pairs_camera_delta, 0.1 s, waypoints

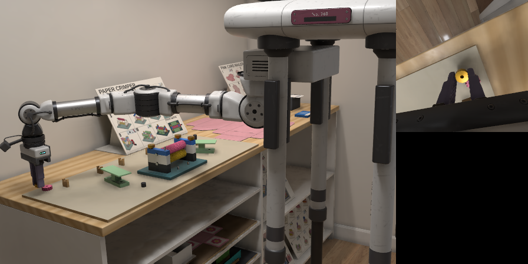R -503 159 1454, 3 97 23, -69 -14 71, 22. Base. Camera 1381, -4 -97 -23

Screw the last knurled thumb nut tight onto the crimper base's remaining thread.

position x=+38 y=-22 z=+6 rotation rx=-0.3 ry=-14.0 rz=-3.8 grip=-21 | base forward=+0 left=+0 turn_left=+0.0
